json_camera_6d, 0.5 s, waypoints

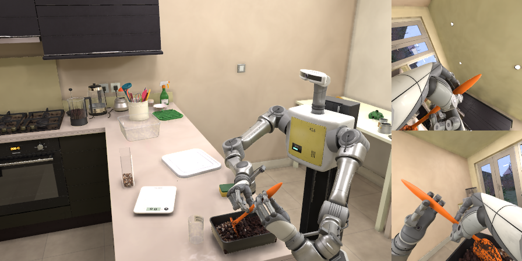R 186 286 1108, 28 74 -61, -74 -24 -63, 0, tips 18 40 122, 20 63 124, 7 49 68, -11 46 60. L 236 221 1069, -28 -70 66, 74 28 61, 7, tips 17 -41 132, 24 -64 134, 6 -63 134, -11 -63 131. Base. Camera 791, -2 -94 -34
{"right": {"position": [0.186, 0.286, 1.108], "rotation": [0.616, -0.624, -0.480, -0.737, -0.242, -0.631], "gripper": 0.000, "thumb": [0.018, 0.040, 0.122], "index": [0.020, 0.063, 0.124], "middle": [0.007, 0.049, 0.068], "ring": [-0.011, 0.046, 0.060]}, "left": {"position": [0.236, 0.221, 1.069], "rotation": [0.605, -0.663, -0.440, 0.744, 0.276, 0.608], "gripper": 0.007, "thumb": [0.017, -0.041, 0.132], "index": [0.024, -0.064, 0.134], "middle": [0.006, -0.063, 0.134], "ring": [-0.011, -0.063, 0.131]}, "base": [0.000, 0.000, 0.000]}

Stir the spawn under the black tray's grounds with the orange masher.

{"right": {"position": [0.250, 0.253, 1.114], "rotation": [0.617, -0.625, -0.478, -0.735, -0.241, -0.633], "gripper": 0.000, "thumb": [0.019, 0.053, 0.117], "index": [0.021, 0.050, 0.118], "middle": [0.007, 0.048, 0.068], "ring": [-0.011, 0.046, 0.060]}, "left": {"position": [0.301, 0.188, 1.075], "rotation": [0.605, -0.661, -0.444, 0.746, 0.274, 0.607], "gripper": 0.000, "thumb": [0.011, -0.071, 0.117], "index": [0.023, -0.049, 0.128], "middle": [0.006, -0.056, 0.130], "ring": [-0.011, -0.057, 0.129]}, "base": [0.000, 0.000, 0.000]}
